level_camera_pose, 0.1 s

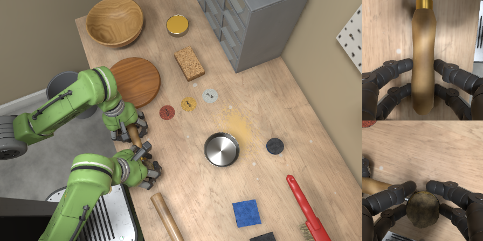R -144 768 133, 27 93 24, 67 0 -74, 11, tips 18 -15 143, 18 12 142, -18 29 146, -18 -28 146. L -202 805 242, 11 98 -16, -93 5 -37, 22, tips 18 19 146, 18 -19 146, -18 -18 146, -18 20 145. Camera 823, -6 94 32, 100 7 0
R464692283527593524567500426011t500500500i500500500m500500500r500500500 L449701310511598484407505463022t500500500i500500500m500500500r500500500

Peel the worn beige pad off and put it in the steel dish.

R464692283527593525567500426036t500489504i500514505m500498500r500502500 L450702310512598484407505463007t500475488i500536480m500535481r500465483
